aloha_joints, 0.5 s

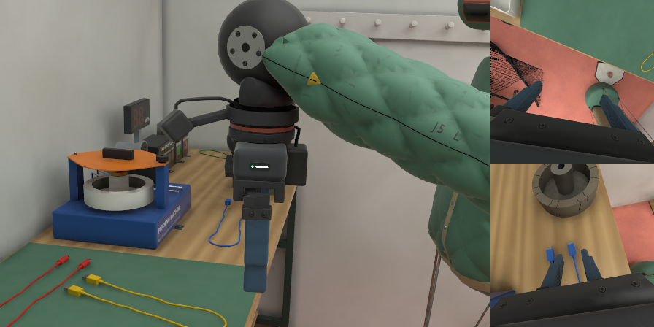R joints 112 59 -129 124 -105 100 158, 608 -419 64, -5 -57 -82, -100 8 0, 34. L joints -30 92 53 111 99 -110 24, 561 629 331, 0 0 -100, 0 -100 0, 110. Torso joints 610. Base. Camera 556 1166 572, 4 -96 -26, -100 -5 3
[-0.531, 1.597, 0.921, 1.941, 1.735, -1.919, 0.421, 1.00, 1.954, 1.026, -2.252, 2.166, -1.839, 1.737, 2.764, 0.31, 0.610, 0.000, 0.000, 0.000]

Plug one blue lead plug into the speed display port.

[-0.531, 1.598, 0.922, 1.939, 1.735, -1.920, 0.419, 1.00, 1.873, 1.064, -2.239, 2.145, -1.933, 1.710, 2.718, 0.28, 0.609, 0.000, 0.000, 0.001]
